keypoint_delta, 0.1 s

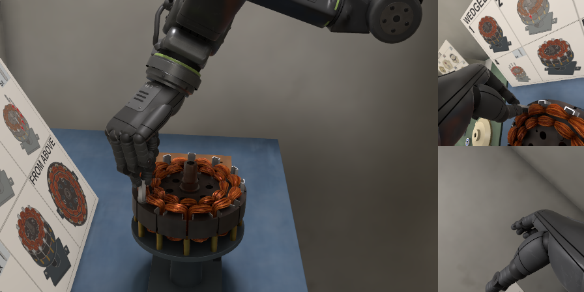R -156 183 996, -63 -12 -77, -77 -5 64, 81, tips 13 -10 103, 18 89 104, 3 90 105, -11 90 102, -24 88 86. L -74 387 650, 12 99 -10, 79 -3 62, 0, tips 13 -31 105, 14 -42 105, 5 -37 55, -8 -34 50, -18 -34 45. Base. Camera 572, 3 46 89, 100 -6 0

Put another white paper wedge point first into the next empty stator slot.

R500500500 L502508501497500498497499498t501492497i501505498m500500501r500500500l500500500 B500500500
